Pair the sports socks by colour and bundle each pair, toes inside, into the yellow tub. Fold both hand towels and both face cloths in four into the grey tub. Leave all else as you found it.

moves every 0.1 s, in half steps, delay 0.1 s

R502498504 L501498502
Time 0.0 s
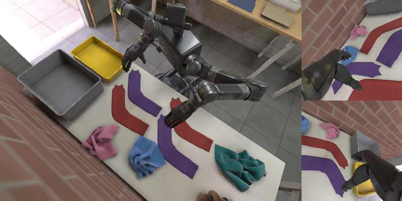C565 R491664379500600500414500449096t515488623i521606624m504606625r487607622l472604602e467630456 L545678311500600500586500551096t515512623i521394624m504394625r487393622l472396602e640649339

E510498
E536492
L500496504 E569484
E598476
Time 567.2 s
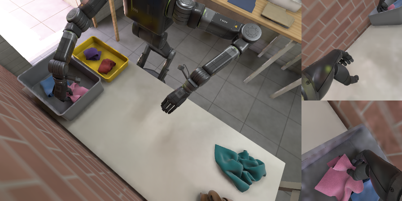C565 R390708349501597525463523410005t518537624i521558625m504557624r487552622l473555609e410642436 L537679327484598488579520558050t515485624i521421625m504420626r487421621l473418609e624617393

R493508495
Rm500491496
hold
hold
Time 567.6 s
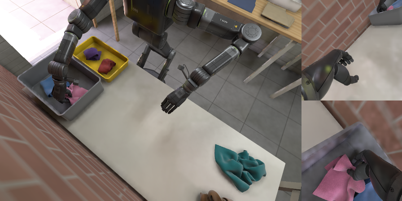C565 R389710348504598520459520411005t517537624i521558625m504557624r487552622l473555609e411643435 L537679327484598488579520558050t515485624i521421625m504420626r487421621l473418609e624617393

R496500498494508499500
R495504494489516499500
R495506494486516498500
R497502492487512500500t502530486i499482493m501492497e493502508
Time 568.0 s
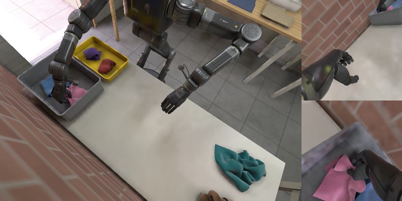C565 R388710347505599516454517413005t517538624i521558625m503557624r487552622l473555609e411644436 L537679327484598488579520558050t515485624i521421625m504420626r487421621l473418609e624617393

R497500492491508502500t501523490i499486495m501494498
R497498492492506503500t501520492i499488496m501495498
R498498494492504503500t500515495i500491497m501496499r500501500l500501500
R496496495494502502500t499505499i500497499m501500500r500505500l500505500
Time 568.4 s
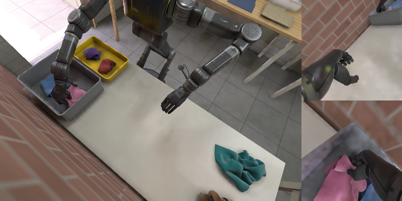C565 R388711344505599509448510415006t516537624i520559625m503558625r487553622l473555609e410645437 L537679327484598488579520558050t515485624i521421625m504420626r487421621l473418609e624617393

R498498497495502504500t499496500i500502500m500503500r500507499l499508500
R498498497495502504500t499498500i500501500m500502500l500506500
R498498497t499494500i500504500m500505500r500508500l500507500
R496498495497502502500t499497500i500502500m500502500r500504500l500503500
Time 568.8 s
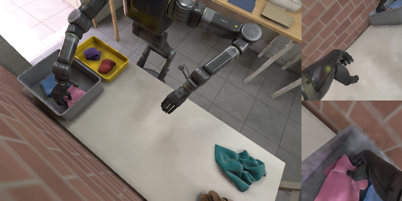C565 R387711343503600505447505415013t516533625i521561626m504561625r487559621l472561609e410645438 L537679327484598488579520558050t515485624i521421625m504420626r487421621l473418609e624617392

R498496494495502504500t499493499i500506499m500506499r500506500l500506500
R498496497494500502500t499498500i500501500m500501500r500501500l500502500
R498496497494500502500t500496500i500505500m500505500r500505500l500506500
R498498497495502504500i500503500m500503500l500504500
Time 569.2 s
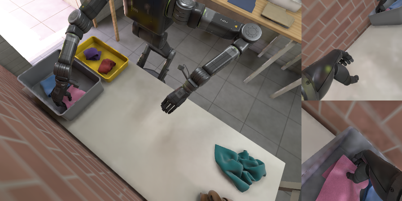C565 R387710341501600502446502416024t515527624i521566625m504566625r487565621l472567609e410645438 L537679327484598488579520558050t515485624i521421625m504420626r487421621l473418609e624617392

R499498496495502504500t500496500i500505500m500505500r500506500l500506500
R499496493494502505500t500497500
R500494490492506506500
R503494488492508506500
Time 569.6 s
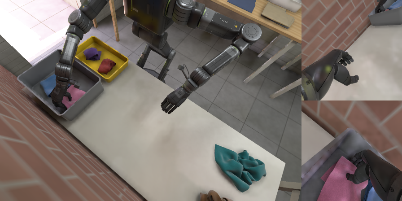C565 R386710340498600498445498416032t514523625i521570626m504570625r487571622l472573610e410646438 L537679327484598488579520558050t515485624i521421625m504420626r487421621l473418609e624617392

R505492486491506505500
R504490489492506503500i500501500m500501500
R502484493
R502478499498502501500t501499500r500501500l500501500
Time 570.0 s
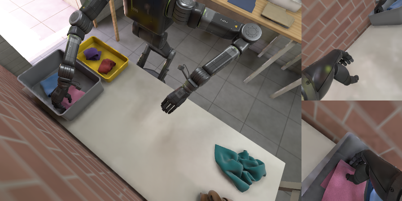C565 R387709337495600493441491420034t514523625i521571626m504571625r487572622l472574610e411646437 L537679327484598488579520558050t515485624i521421625m504420626r487421621l473418609e624617392

R498472501
R498468504
R498464504
R499464506t500499500i500501500m500501500
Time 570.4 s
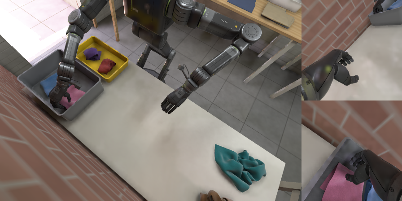C565 R387704336494600492441490420035t515522625i521572626m504572625r487573622l472575610e409645438 L537679327484598488579520558050t515485624i521421625m504420626r487421621l473418609e624617392

R502466506500498500500
R503466510500496500500r500501500l500501500
R505468519500492500500
R508468527500490500500t500499500e466488532
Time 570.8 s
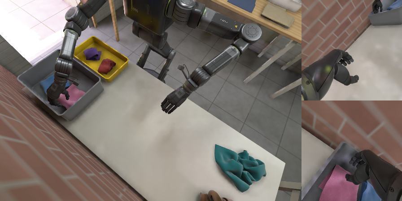C565 R387697337494599492442490419037t515521625i521573626m504573625r487573622l472575610e406643440 L537679327484598488579520558050t515485624i521421625m504420626r487421621l473418609e624617392

R510470535500486500500
R512468541500484500500i500501500m500501500l500501500
R514468547502482499500
R516468553502478499500r501501500
